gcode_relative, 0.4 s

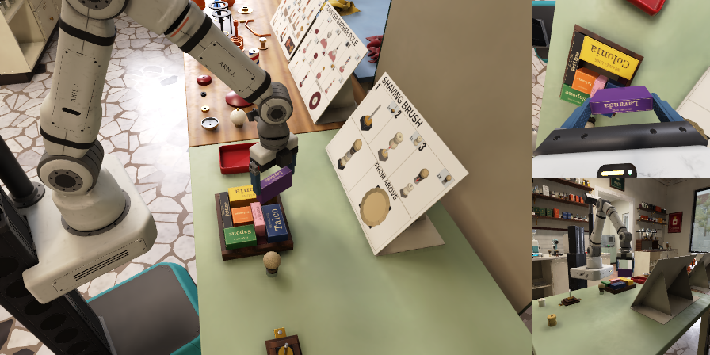R 457 -206 903, 0 -1 -100, 100 9 0, 99. Base. Camera 79 -739 1565, 39 59 -71, 83 -56 -1

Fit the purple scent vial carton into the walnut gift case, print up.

G91 G1 X-41.0 Y27.9 Z-7.9 A0.0 B0.2 C-23.2 S89.6
